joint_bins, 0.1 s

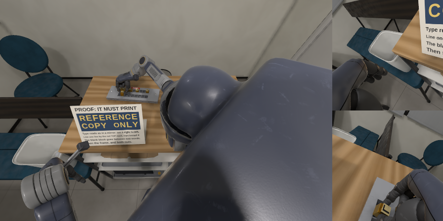R joints 62 51 -45 48 82 -69 -57, 564 -445 46, 12 30 -95, 92 33 22, 5, tips 15 32 125, 15 61 126, 7 44 67, -10 41 60, -21 41 54. L joints -34 17 -6 109 -21 -95 33, 429 3 97, 0 0 -100, -100 0 0, 96, tips 15 12 123, 21 -106 124, 4 -106 125, -13 -107 122, -28 -104 102. Torso joints 587. Base. Head -62 54. Camera 68 -67 638, 27 -52 -81, -88 -47 0

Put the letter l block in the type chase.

128 128 128 126 128 127 127 0 128 128 128 128 128 128 128 128 128 128 128 128 128 128 128 128 128 128 128 128 128 128 255 128 128 128 128 128 128 128 128 128 128 128 128 128 128 128 128 128 128 128 128 128
